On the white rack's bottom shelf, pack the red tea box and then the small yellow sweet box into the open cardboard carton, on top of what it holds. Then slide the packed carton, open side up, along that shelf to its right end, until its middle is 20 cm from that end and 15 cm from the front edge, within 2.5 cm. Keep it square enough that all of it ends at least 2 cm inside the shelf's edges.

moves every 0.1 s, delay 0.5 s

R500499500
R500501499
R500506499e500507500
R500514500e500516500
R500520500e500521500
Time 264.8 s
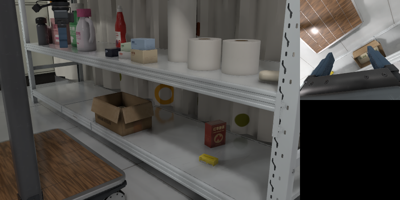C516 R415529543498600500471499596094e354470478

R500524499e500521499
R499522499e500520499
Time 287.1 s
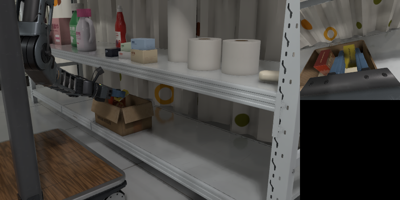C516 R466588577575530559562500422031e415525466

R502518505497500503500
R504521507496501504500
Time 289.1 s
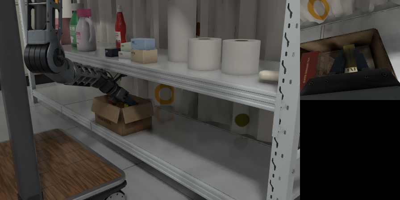C516 R478604590557566549564502423031e419530482

R499501500500500501500
R499501499
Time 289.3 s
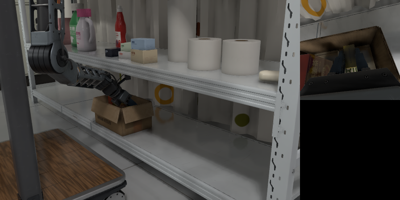C516 R480609591555569546564501423031e420531486

hold
hold
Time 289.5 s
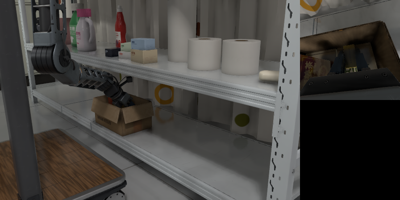C516 R480612591553572544563500423031e421532489

R499502499
R499503499499500501517
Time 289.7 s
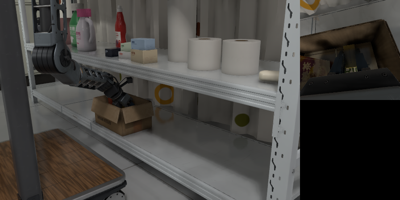C516 R480613591553573543563500422031e422532490

hold
hold
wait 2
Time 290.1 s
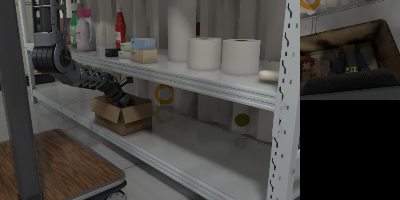C516 R480613591553573543563500422031e422532490

hold
R500497500501500500500
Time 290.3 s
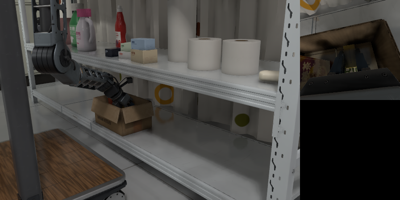C516 R480613591553573543563500422031e422532490

R503491503506501499500
R504484505512502498500
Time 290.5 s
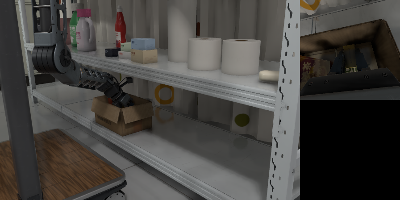C516 R480613591554573543563500422031e422532490

R504479505516503498500
R503477505517504498500
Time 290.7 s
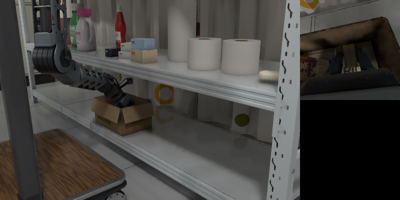C516 R480615591553573543563500422048e422532490

R501476504518505499500
R499476503518506499500
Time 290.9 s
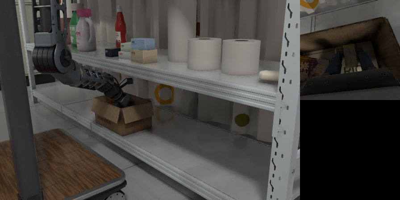C516 R480615591553573543563500422048e422532490

R496477502517507499500
R494478502517507500500
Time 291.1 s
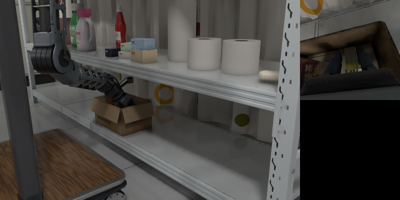C516 R480612592554570546562504422048e421532489

R491479503517508500500
R488481504517509499500
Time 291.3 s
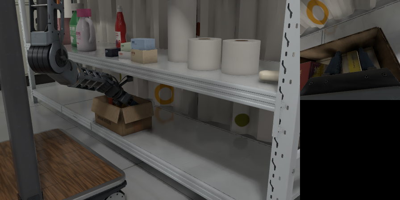C516 R481607593556562555559516421048e419531486

R485483507516509497500
R481483508515509495500
